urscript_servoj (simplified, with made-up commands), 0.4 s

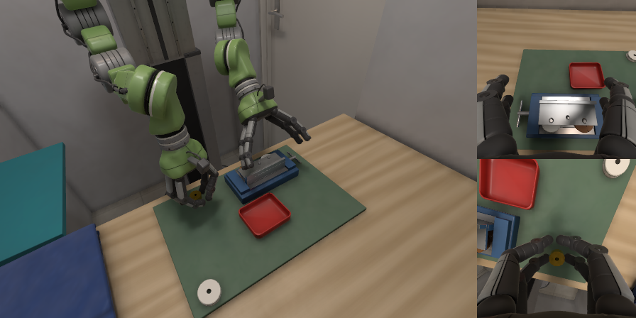R joints -7 -17 60 61 143 116 -138, 517 -134 73, 16 6 -98, 30 -96 0, 3, tips 18 -12 143, 18 7 142, -18 19 146, -18 -19 146. L joints -25 -30 47 90 2 -77 139, 532 72 118, 71 1 -70, 1 -100 -1, 126, tips 18 81 142, 18 -81 142, -18 -81 142, -18 82 142. Torso joints 755. Base. Camera 887 -194 494, -68 31 -66, 49 87 -9
right: servoj([-0.1255, -0.2897, 1.0406, 1.0665, 2.5043, 2.0186, -2.4117])
right: rq_move(248)
right: set_thumb([0.018, -0.012, 0.143])
right: set_index([0.018, 0.007, 0.142])
right: set_middle([-0.018, 0.019, 0.146])
right: set_ring([-0.018, -0.019, 0.146])
left: servoj([-0.4385, -0.5281, 0.8164, 1.5662, 0.0319, -1.3474, 2.4202])
left: rq_move(0)
left: set_thumb([0.018, 0.081, 0.142])
left: set_index([0.018, -0.081, 0.142])
left: set_middle([-0.018, -0.081, 0.142])
left: set_ring([-0.018, 0.082, 0.142])
set_torso([0.755])
set_base([0.000, 0.000, 0.0000])

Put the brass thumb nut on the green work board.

right: servoj([-0.0870, -0.2687, 0.9381, 1.0604, 2.5668, 1.8825, -2.3153])
right: rq_move(249)
right: set_middle([-0.018, 0.008, 0.142])
right: set_ring([-0.018, -0.007, 0.142])
left: servoj([-0.5419, -0.5355, 0.8077, 1.5584, -0.0285, -1.3673, 2.5420])
left: rq_move(3)
left: set_thumb([0.018, 0.075, 0.144])
left: set_index([0.018, -0.070, 0.147])
left: set_middle([-0.018, -0.070, 0.147])
left: set_ring([-0.018, 0.071, 0.146])
set_base([0.000, 0.000, 0.0001])
